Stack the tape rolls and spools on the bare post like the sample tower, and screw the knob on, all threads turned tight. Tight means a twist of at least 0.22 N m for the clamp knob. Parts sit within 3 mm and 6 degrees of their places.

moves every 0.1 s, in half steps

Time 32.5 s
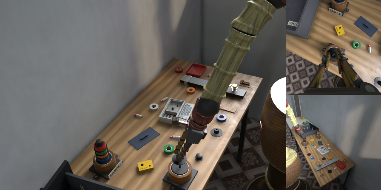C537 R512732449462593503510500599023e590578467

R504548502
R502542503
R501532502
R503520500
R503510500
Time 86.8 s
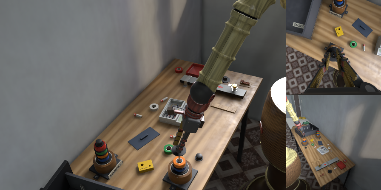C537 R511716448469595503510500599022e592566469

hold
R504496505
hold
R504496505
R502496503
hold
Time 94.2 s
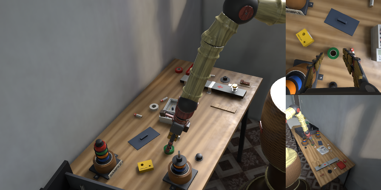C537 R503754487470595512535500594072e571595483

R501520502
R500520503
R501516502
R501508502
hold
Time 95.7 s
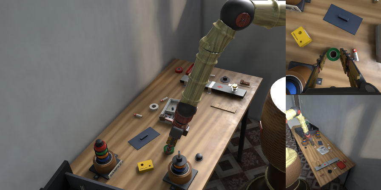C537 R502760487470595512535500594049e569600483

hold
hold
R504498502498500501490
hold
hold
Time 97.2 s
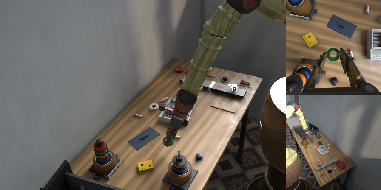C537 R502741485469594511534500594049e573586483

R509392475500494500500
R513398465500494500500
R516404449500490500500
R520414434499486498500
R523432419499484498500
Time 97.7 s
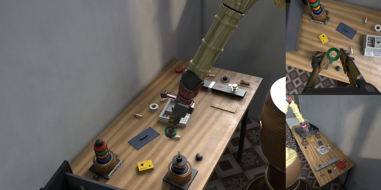C537 R505718474468594509527500596049e588567479

R526454406499482498500
R525480402500480500500
R524502410499480498500
R519530437497486500500
R511550466497492500500
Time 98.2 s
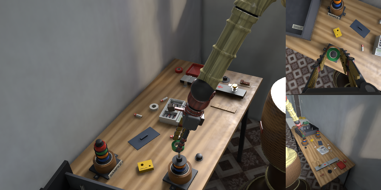C537 R512717450468595504511500599049e593565470

R509554488
R503542498
R504526502
R504514502
hold
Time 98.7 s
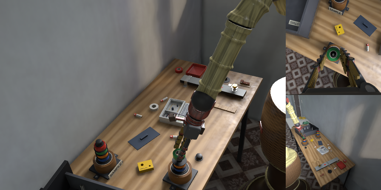C537 R512726449468595503510501599049e587571467

hold
hold
R504498502
R504500502
R503504500
R501506502
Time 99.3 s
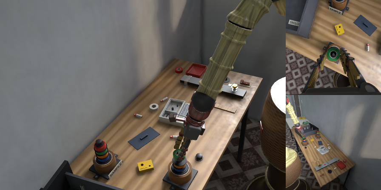C537 R512726449468595503510501599049e586572467

R502508503
R504506502
R504506502
R503506500
R504508502
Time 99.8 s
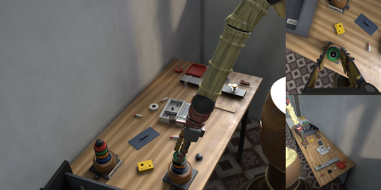C537 R512729449468595503510501599049e585574466

R501508502
R502508503
R504508502
R504508502
R503506500
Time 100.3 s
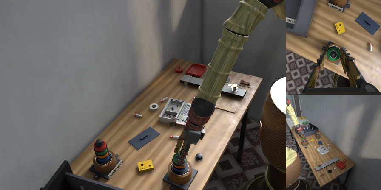C537 R512732449468595503510500599049e583576466

R504498502
hold
hold
hold
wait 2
R503498500500500500517
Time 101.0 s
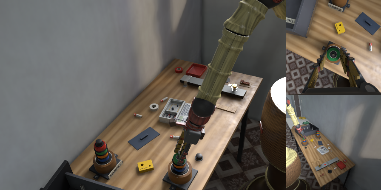C537 R512732449468595503510501599049e583576466

hold
hold
hold
hold
hold
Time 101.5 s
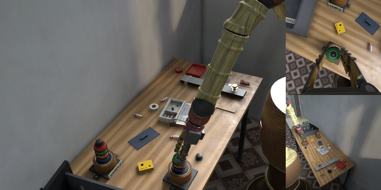C537 R512732449468595503510500599059e583576465

hold
hold
hold
hold
R504484502
R504470502
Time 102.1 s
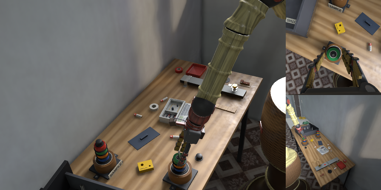C537 R512731449468595503510500599066e584575466

R502448503
R506432508500502500500
R516426528500504500500
R530438552500508500500
R540456578500514500500
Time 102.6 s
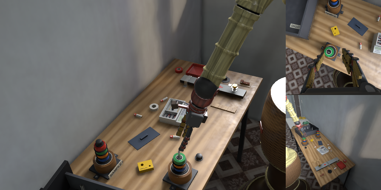C537 R516714456468595504514501599066e595564472

R549476596500518500478
R553490601500520500500
R553494601502520499500
R556496601502522499500
R556498601502524499500
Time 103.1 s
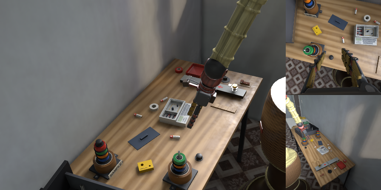C537 R530712484469595509533501594060e604558484

R554498602502524499500
R554496602502526499500
R554498602502528499500
R554498602503528500500
R554498602503528500500
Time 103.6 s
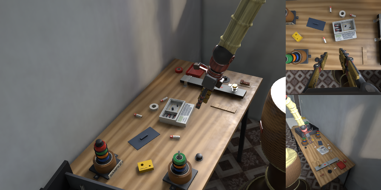C537 R542713509472595516553501585044e612555494

R554496602502530499500
R553496604502530499500
R553498604502530499500
R554498602502532499500
R554496602503532498500
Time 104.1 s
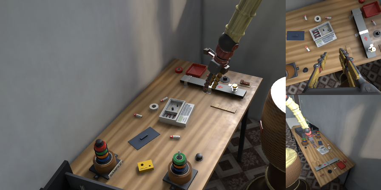C537 R557713539478595523576502565044e618555504

R555496604503532498500
R554496602502532499500
R553498604502532499500
R553498604502530499500
R553502604502530499500
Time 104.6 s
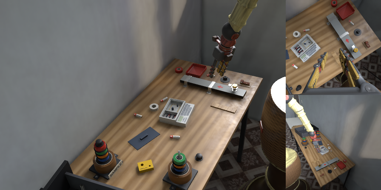C537 R572713567486595527591501542044e620555516

R553506601504528499500
R553510601503526498500
R552514599502526499500
R549522599502526499500
R549530596503524498500
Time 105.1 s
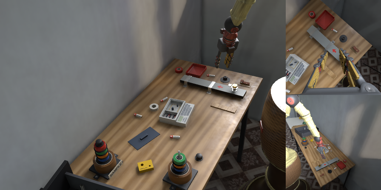C537 R585719593494595530598501519044e621560532

R548542592503520498500
R546552586503518500500
R539566576503516500500
R533578565502514499500
R524584547502510499500
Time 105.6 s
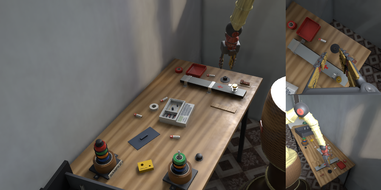C537 R596737614499595530600500504044e620575552

R516582531503506500500
R508568514
R504548505
R500528500
R502516499
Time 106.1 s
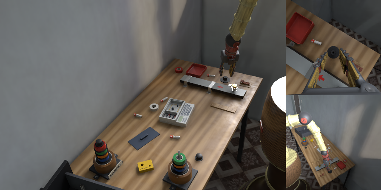C537 R598752618499595531600500502044e619591557

hold
hold
hold
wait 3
R499498496
hold
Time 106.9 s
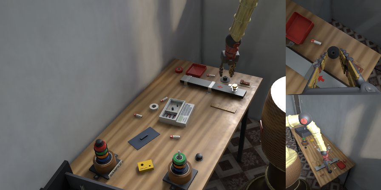C537 R597753618499595531600500502044e619592557

R501496494
hold
hold
hold
hold
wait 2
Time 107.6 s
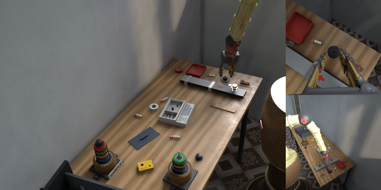C537 R597753617499595531600500502044e619592557

R503506500
R502516503
R502524503
R502524506
R502518503
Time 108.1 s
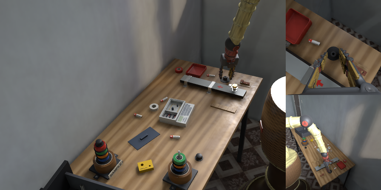C537 R598758619499595531600500502044e619597559

R501510502
hold
hold
hold
R503498498500500500470
hold
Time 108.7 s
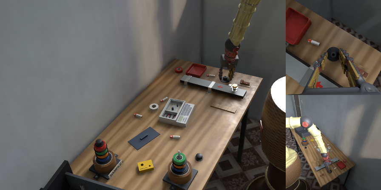C537 R598760619499595531600500502044e619599559

hold
R500496497
hold
hold
hold
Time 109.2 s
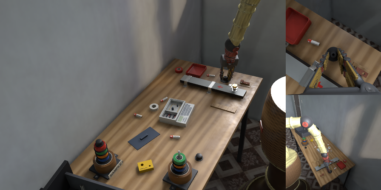C537 R597760619499595531600500502028e618599559

hold
hold
hold
hold
hold
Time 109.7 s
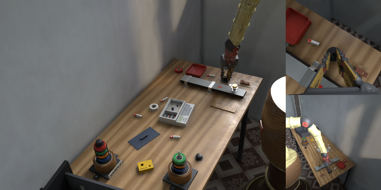C537 R597760619499595531600500502022e619599559

hold
hold
R502486496
R502470496
R499446496
R497428490500498500500
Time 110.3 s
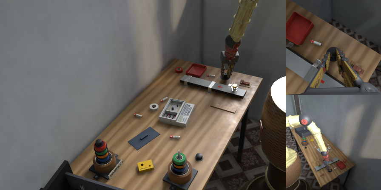C537 R597752619499595532600500502022e619593558

R492410481500496500500
R488400469500494500500
R481400456499492498500
R474408444499490498500
R467420432499488498500
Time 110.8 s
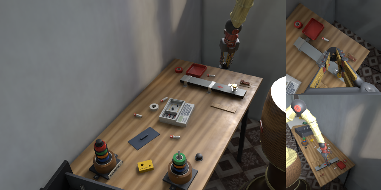C537 R592727608497595532600500509022e620570546

R463432420500484500500
R460442412498480501500
R456454408498480501500
R454466404498478501500
R454474402497476500500
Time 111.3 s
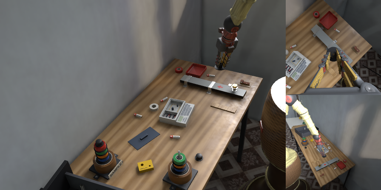C537 R580713584491595531596500527022e621558527

R453480400497474500500
R451488398498474501500
R450492397498472501500
R450496397498470501500
R450500397498470501500
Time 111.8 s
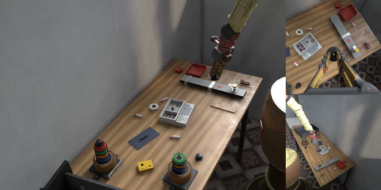C537 R566711558484595528586499551022e621554513

R451500398497470500500
R451500398497470500500
R450502400497470502500
R451502398497468502500
R451500398497468500500
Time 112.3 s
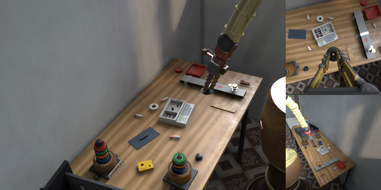C537 R554711533478595523571499570022e618554502

R450500400497470500500
R450500400498470501500
R453500400497470502500
R453500400496472501500
R450500400497472500500
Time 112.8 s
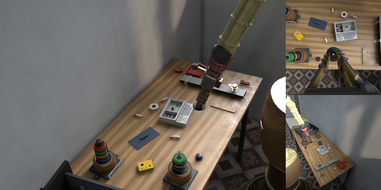C537 R539711504473595516548499588022e612554493

R448500401498474501500
R451500401498474501500
R454500402498476501500
R451500401498476501500
R451500401497478500500
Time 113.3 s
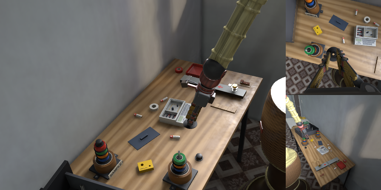C537 R526711477470595510527499596022e604557482

R451500401497480500500
R452500403497480502500
R454504409497482502500
R460508419498484501500
R472514441498488501500
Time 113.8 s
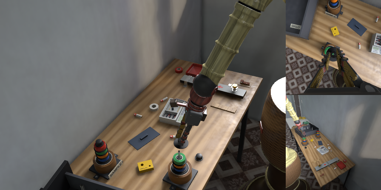C537 R514713452469595504512499599022e596563472

R482516461498492501500
R492512481
R498508494
R502504499
hold
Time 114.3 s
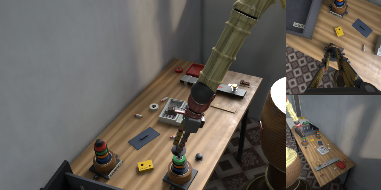C537 R512716448469595503510500600022e592566468

hold
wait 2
R502496503
R502496506
hold
R504496505
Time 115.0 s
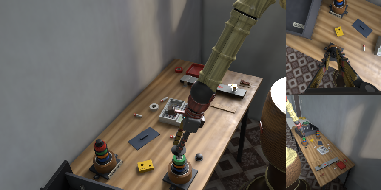C537 R512716449469595503510500600022e592566469

R504496502
hold
hold
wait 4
R502500503
R502502503
